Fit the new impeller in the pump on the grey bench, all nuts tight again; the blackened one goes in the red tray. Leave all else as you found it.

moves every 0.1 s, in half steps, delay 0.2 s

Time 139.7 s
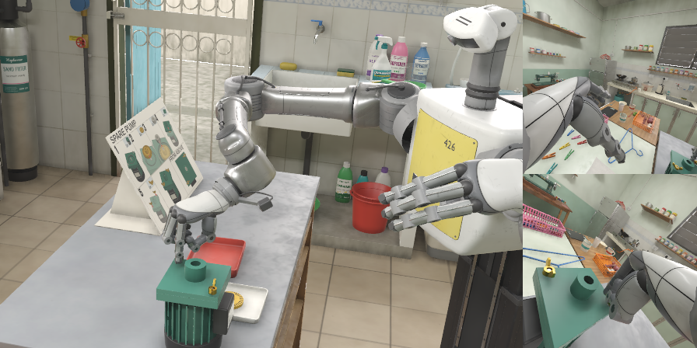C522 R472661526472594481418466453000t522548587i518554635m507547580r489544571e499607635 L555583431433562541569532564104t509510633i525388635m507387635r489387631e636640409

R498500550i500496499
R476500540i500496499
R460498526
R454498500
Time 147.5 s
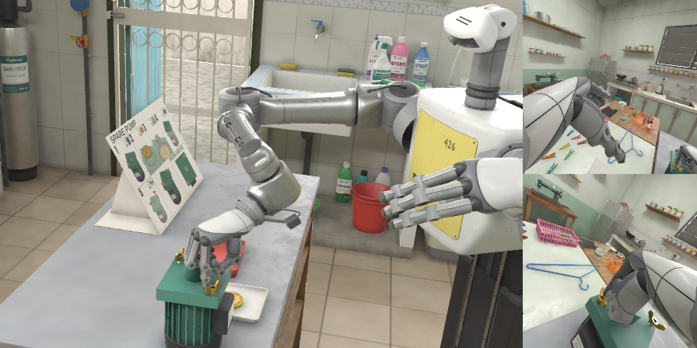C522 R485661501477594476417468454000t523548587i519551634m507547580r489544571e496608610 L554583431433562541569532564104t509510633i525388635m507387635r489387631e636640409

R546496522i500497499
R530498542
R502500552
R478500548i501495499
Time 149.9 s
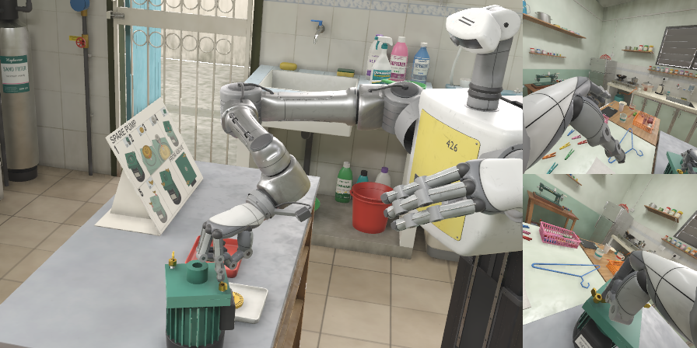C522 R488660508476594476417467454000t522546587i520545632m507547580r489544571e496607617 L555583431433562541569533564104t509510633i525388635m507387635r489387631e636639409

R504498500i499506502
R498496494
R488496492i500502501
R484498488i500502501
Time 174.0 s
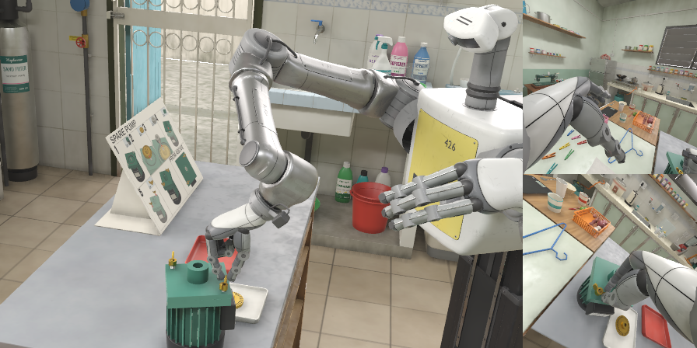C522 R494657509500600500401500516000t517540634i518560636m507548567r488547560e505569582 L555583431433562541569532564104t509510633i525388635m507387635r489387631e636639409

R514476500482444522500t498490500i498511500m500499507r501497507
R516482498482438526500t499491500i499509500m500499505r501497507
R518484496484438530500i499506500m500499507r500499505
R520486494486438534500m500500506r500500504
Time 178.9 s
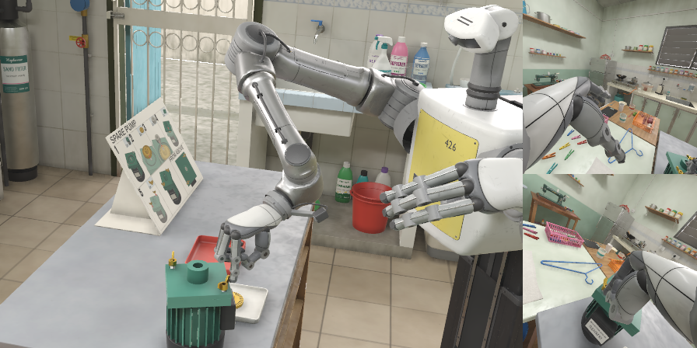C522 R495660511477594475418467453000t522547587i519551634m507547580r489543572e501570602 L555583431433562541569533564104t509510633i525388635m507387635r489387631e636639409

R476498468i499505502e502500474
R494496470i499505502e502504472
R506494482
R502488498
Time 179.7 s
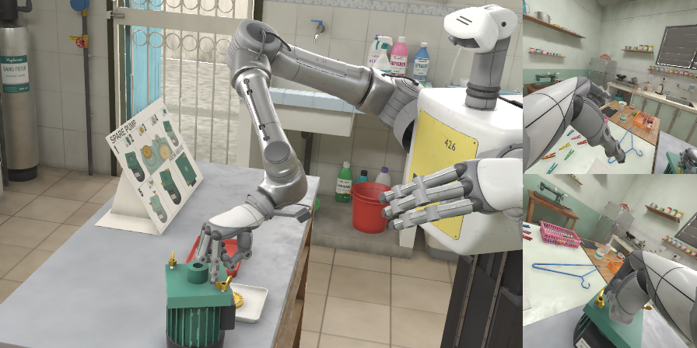C522 R489658506477594476417468455000t522547587i518554635m507547580r489543572e502567598 L555583431433562541569532564104t509510633i525388635m507387635r489387631e636639409

R510476502500560476500
R512482502502566476500
R512484504504568476500
R512484506506568478500
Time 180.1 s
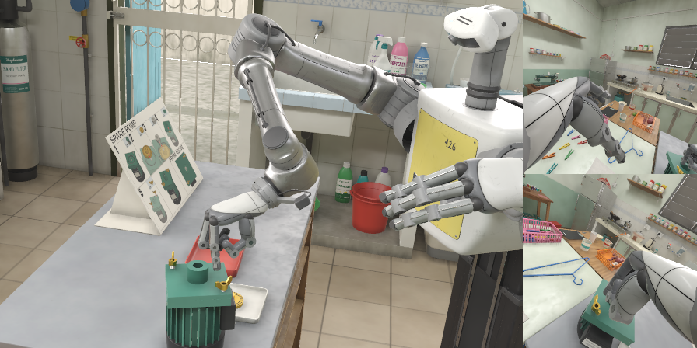C522 R490652507483597482403481487000t522547587i519551634m507547580r489543572e504565591 L555583431433562540569532564104t509510633i525388635m507387635r489387631e636639409

R514486506508568480500
R516486504508568482500
R516486504510570482500
R518484506512570484500e520514440
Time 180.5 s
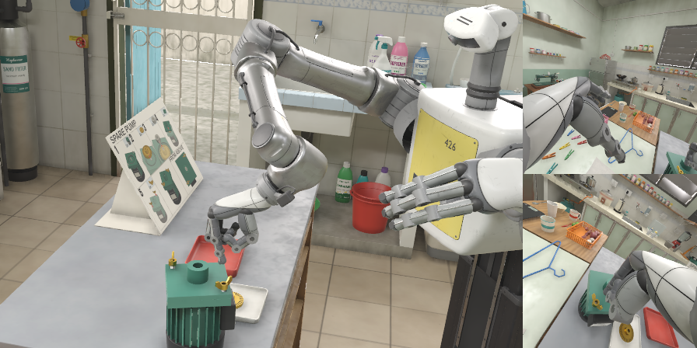C522 R493649508492599492407495535000t522547587i519552634m507547580r489543572e506567580 L555583431433562540569532564104t509510633i525388635m507387635r489387631e636639409

R516488506510554488500e520504450
R510492504
R504498504502506498500
R500498504500502500500
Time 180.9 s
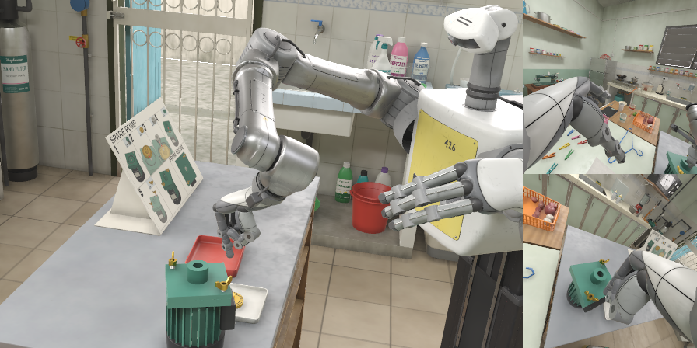C522 R496646508500600499428500569000t522547587i519552634m507547580r489543572e509568572 L555583431433562540569532564104t509510633i525388635m507387635r489387631e636639409

hold
hold
Rt500501502i500503501
Rt498499518i498518504
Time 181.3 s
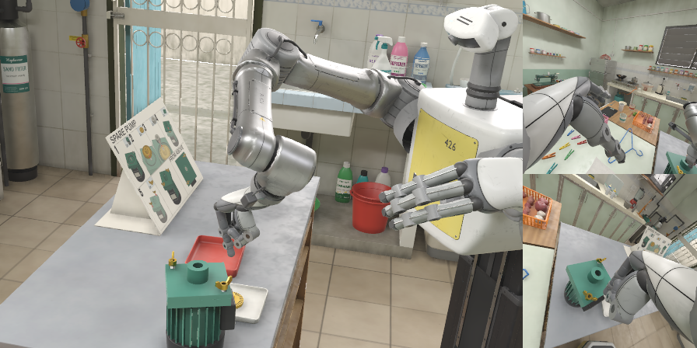C522 R496646509500600500430500572000t522547587i519552634m507547580r489543572e510568571 L555583432433562540569533564104t509510633i525388635m507387635r489387631e636639409

Rt493482540i497539504
R502498504t488452542i498550499
Rt489447525i500540496
Rt494465505
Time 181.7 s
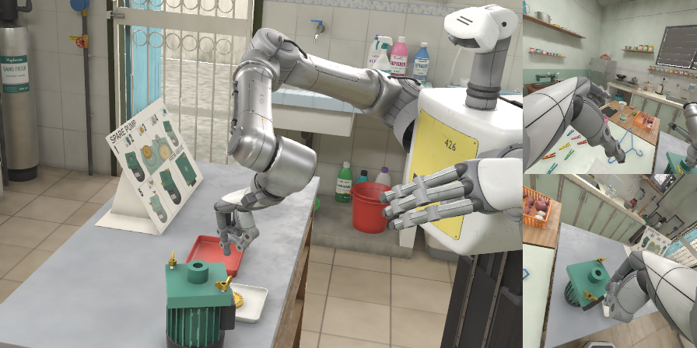C522 R496646508500600500430500572010t518538620i516582639m507547580r489543572e510568571 L555583431433562541569532564104t509510633i525388635m507387635r489387631e636639409

Rt498485498
hold
hold
Rt501505500i500497501
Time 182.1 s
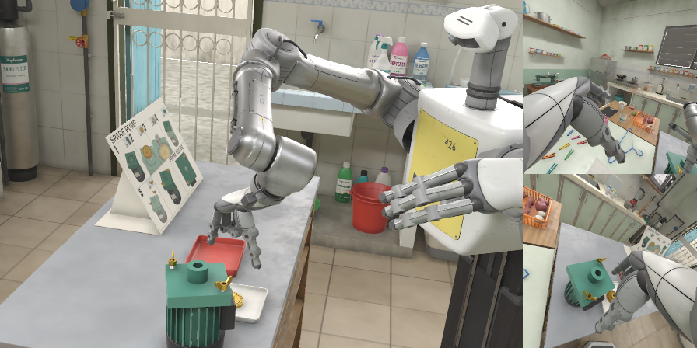C522 R496646509500600500430500572073t509491633i516612634m507547580r489543572e510568571 L555583431433562541569532564104t509510633i525388635m507387635r489387631e636639409

Rt502509501i500493501
Rt502511500i500490501
Rt502510500i500490500
Rt502510500i500491500
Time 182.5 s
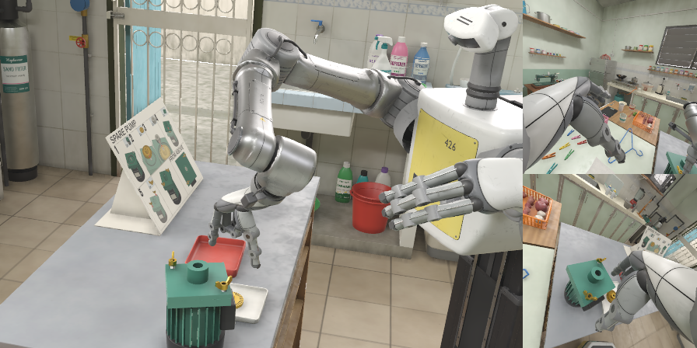C522 R496646509500600500430500572060t510500634i517604636m507547580r489543572e510568571 L555583431433562541569532564104t509510633i525388635m507387635r489387631e636639409

Rt502510500i500491500
Rt502510500i500490500
Rt502510500i500490500
Rt502510500i500490499
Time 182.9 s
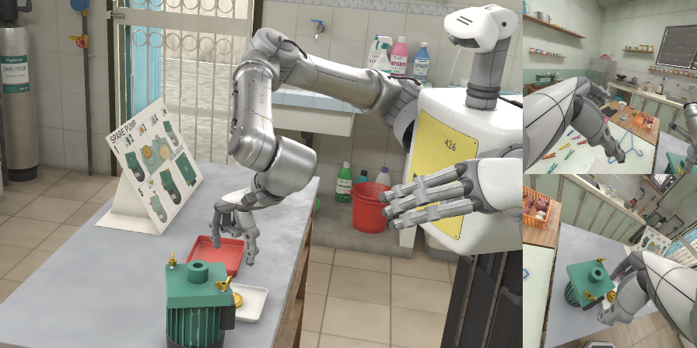C522 R496646509500600500430500572040t512513634i517591636m507547580r489543572e510568571 L555583431433562541569532564104t509510633i525388635m507387635r489387631e636639409

Rt502509500i500489499
Rt501507500i500489500
Rt501507500i500490500
Rt501507500i499497500
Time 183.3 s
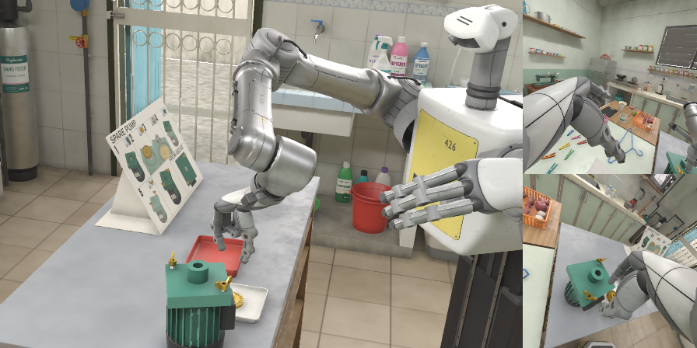C522 R496646509500600500430500572022t514524634i517577635m507547580r489543572e510568571 L555583431433562541569532564104t509510633i525388635m507387635r489387631e636639409

Rt500502500i499496500
Rt501502500i500497500
Ri501498500r500500499
Rt500507499i501494499m500500498r500500498
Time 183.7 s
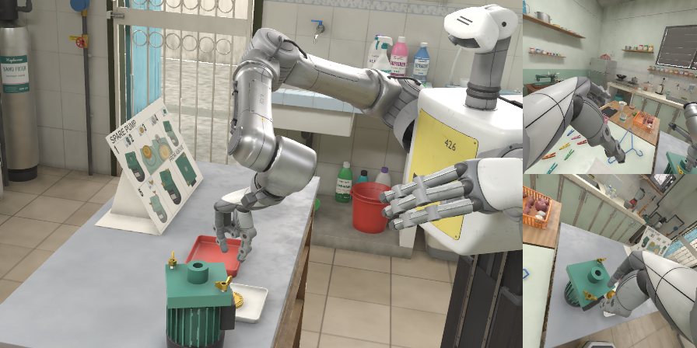C522 R496646509500600500430500572014t515529634i516571635m507547580r489543572e510568571 L555583431433562541569532564104t509510633i525388635m507387635r489387631e636639409

Rt500501500i500499500m499500500r500500499
Rt500501500i500498500
Rt500506499i500494499m500500499r500500499
Rt499500500i500499500m500500501r500500501
Ri499503501
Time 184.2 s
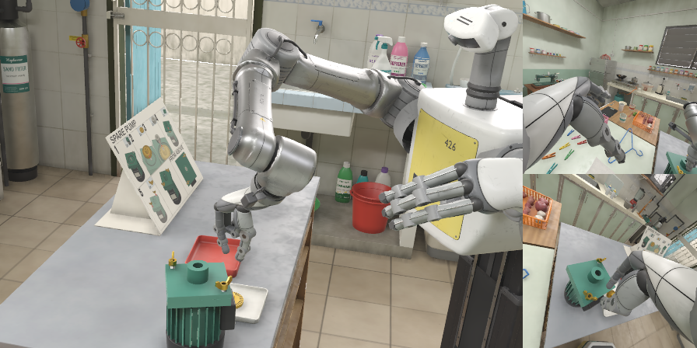C522 R496646509500600500430500572009t516532634i517568635m506547580r489543570e510568571 L555583431433562541569532564104t509510633i525388635m507387635r489387631e636639409

Rt499496501m500500501
hold
Ri500501500
R500512502
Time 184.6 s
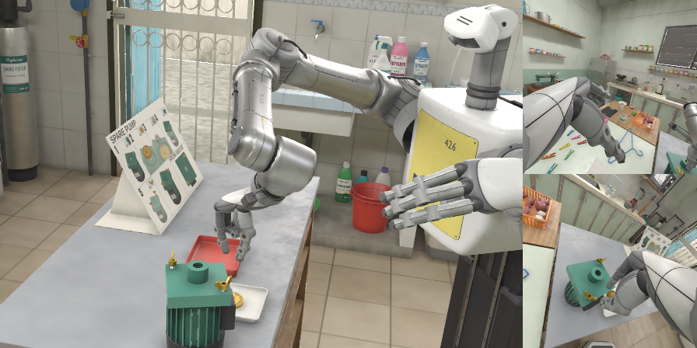C522 R496646509500600500430500572011t515531634i516569636m507547580r489543571e510568571 L555583431433562541569532564104t509510633i525388635m507387635r489387631e636639409

R498534502500504500500
R498548502500506500500
R500550500
R500544502500502500500
R502534504
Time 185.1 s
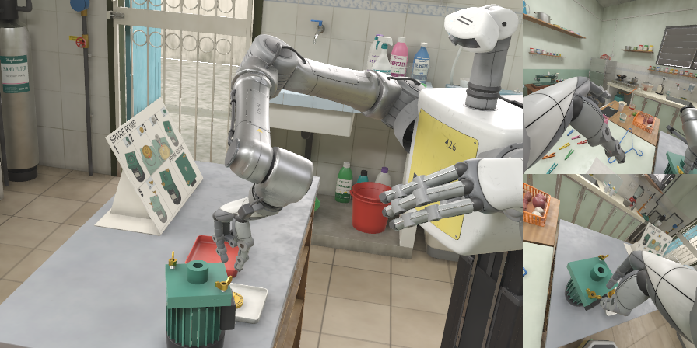C522 R496654508500600500432500573011t515531634i517569636m507547580r489543571e509574569 L555583431433562541569532564104t509510633i525388635m507387635r489387631e636639409

R502522504
hold
R502500502
hold
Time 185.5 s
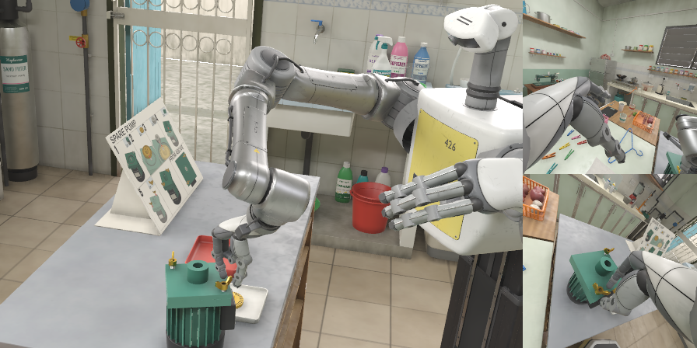C522 R495661508501600500432500574011t515531634i517569636m507547580r489543571e508577568 L555583431433562541569532564104t509510633i525388635m507387635r489387631e636639409

hold
Rt501504500i500496500
R502496502t501505500i500494500
Rt501505500i500494500
Rt501504500i501494500
Rt501504500i501494500
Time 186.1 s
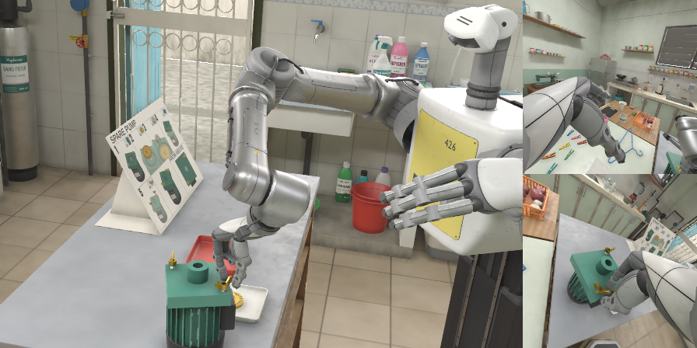C522 R496660508500600500432500574005t516535634i517565636m507547580r489543571e508577568 L555583431433562541569532564104t509510633i525388635m507387635r489387631e636639409

Rt501504500i501494500
Rt500504500
Rt501504500i500499499
R500498504500492500500t501504500
